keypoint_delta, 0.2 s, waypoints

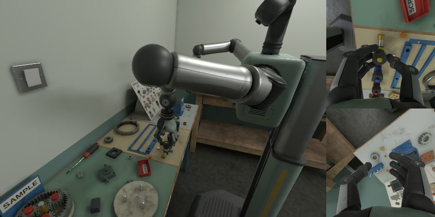R 245 379 1179, 1 100 1, -74 1 -67, 43, tips 0 -31 145, 23 28 146, 0 29 147, -23 29 146. L 26 478 622, -1 100 -1, -95 0 31, 29, tips 0 22 144, 23 -14 145, 0 -25 147, -23 -15 145. Base. Camera 553, 1 42 91, 100 -3 0

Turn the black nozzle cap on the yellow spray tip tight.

R500500500497500498504500504t500500500i500501500m500500500r500500500 L501500501524500511480499494t500492497i500500500m500509498r500500500 B500500500
